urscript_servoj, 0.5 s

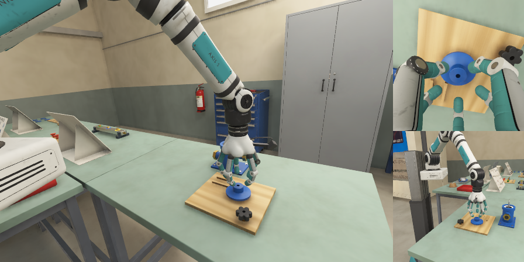R joints 50 51 89 0 40 -166, 438 -450 84, 0 0 -100, -44 90 0, 59, tips 0 -37 146, 36 -11 146, 22 31 146, -22 30 146, -36 -12 146. Torso joints 825. Base. Camera -103 -452 418, 93 23 -30, 21 -97 -8
servoj([0.8717, 0.8912, 1.5600, -0.0005, 0.6902, -2.8997])
rq_move(159)
set_thumb([0.000, -0.037, 0.146])
set_index([0.036, -0.011, 0.146])
set_middle([0.022, 0.031, 0.146])
set_ring([-0.022, 0.030, 0.146])
set_little([-0.036, -0.012, 0.146])
set_torso([0.825])
set_base([0.000, 0.000, 0.0000])

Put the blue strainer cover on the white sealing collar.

servoj([0.8686, 0.9577, 1.5384, -0.0002, 0.6442, -2.8964])
rq_move(182)
set_thumb([0.000, -0.031, 0.146])
set_index([0.029, -0.010, 0.147])
set_middle([0.018, 0.025, 0.146])
set_ring([-0.018, 0.024, 0.146])
set_little([-0.029, -0.010, 0.146])
set_base([0.000, 0.000, 0.0005])
